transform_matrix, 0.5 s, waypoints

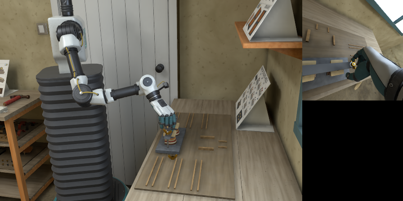R 450 -500 921, 0 0 -100, 60 -80 0, 30, tips 14 14 125, 16 74 125, 7 43 74, -10 40 66, -21 39 60. Base. Camera 261 -1741 1486, 9 94 -32, 99 -11 -4
matrix: 0.802 0.598 0.000 0.450 0.598 -0.802 -0.002 -0.500 -0.001 0.001 -1.000 0.921; gripper: 0.030; thumb: 0.014 0.014 0.125; index: 0.016 0.074 0.125; middle: 0.007 0.043 0.074; ring: -0.010 0.040 0.066; little: -0.021 0.039 0.060
base: 0.000 0.000 0.000

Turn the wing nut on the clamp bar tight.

matrix: 0.709 0.705 0.001 0.407 0.705 -0.709 0.000 -0.497 0.000 0.001 -1.000 0.921; gripper: 0.033; index: 0.015 0.081 0.125; middle: 0.007 0.044 0.073; ring: -0.010 0.040 0.065; little: -0.021 0.039 0.059
base: 0.000 0.000 -0.001
